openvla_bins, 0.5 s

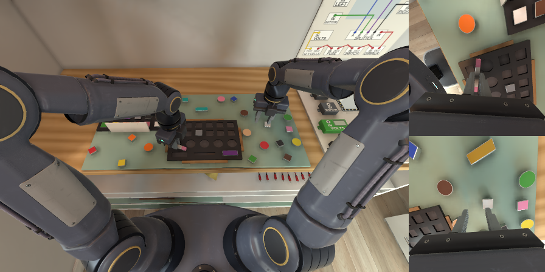R 234 -64 708, 0 55 84, 99 13 -8, 38. L -103 28 635, 0 55 83, 38 -77 51, 9. Base. Head -1 56. Camera 610, 0 -55 -83

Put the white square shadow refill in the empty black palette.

149 129 136 128 131 131 88 198 142 129 129 92 74 0 128 128 128 128 128
